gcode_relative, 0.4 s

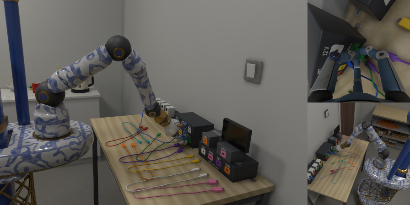R 661 -73 41, 72 0 -69, -69 -1 -72, 7, tips 0 -7 142, 13 3 145, -14 2 144. Base. Camera 59 -1050 547, 38 88 -27, 92 -39 4

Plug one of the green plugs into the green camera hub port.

G91 G1 X3.2 Y0.0 Z0.2 A0.0 B0.0 C0.0 S0.0
M100 (thumb) 0.0 2.2 -2.2
M100 (index) 2.4 -1.0 1.2
M100 (middle) -3.3 -0.7 1.1
